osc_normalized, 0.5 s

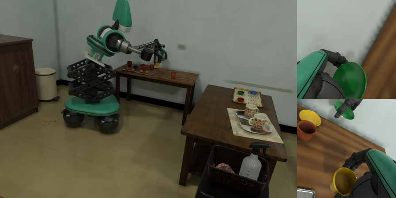R 658 56 630, 0 0 -100, 85 53 0, 52, tips 16 14 124, 24 80 126, 7 81 126, -10 42 58, -22 41 52. L 805 255 629, 0 2 -100, -93 -37 -1, 81, tips 14 0 125, 24 -96 126, 6 -95 125, -10 -42 58, -22 -41 53. Base. Camera -217 -2167 1183, 32 87 -38, 95 -31 8

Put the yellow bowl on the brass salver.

[0.000, 0.000, 0.000, 0.000, 0.000, 0.000, 0.24, 0.000, 0.000, 0.000, 0.000, 0.000, 0.000, 0.000, 0.000, 0.000, 0.000, 0.000, 0.000, 0.000, 0.000, 0.000, 0.000, 0.000, 0.000, 0.000, 0.000, 0.000, -0.36, 0.011, 0.001, -0.005, 0.000, 0.000, 0.000, 0.000, 0.000, 0.000, 0.000, 0.000, 0.000, 0.000, 0.000, 0.000, 0.423, -0.310, -0.085]
